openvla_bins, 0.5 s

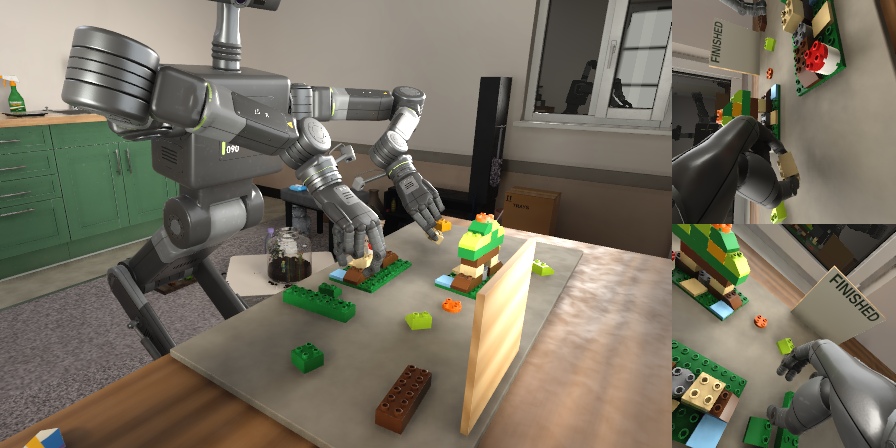R 35 67 749, -1 95 31, 78 20 -59, 41, tips 15 19 124, 24 75 125, 6 75 125, -10 40 66, -21 39 59. L 217 20 989, 55 79 26, 1 -31 95, 16, tips 15 -25 124, 15 -66 125, 7 -45 63, -10 -42 56, -22 -42 51. Base. Camera 1117, 1 -95 -31

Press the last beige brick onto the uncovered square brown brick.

128 128 128 128 128 128 108 128 128 128 128 128 128 128 128 128 128 128 128 128 128 128 126 141 132 128 145 76 1 128 128 128 128 128 128 128 128 128 128 128 128 128 128 128 128 128 128
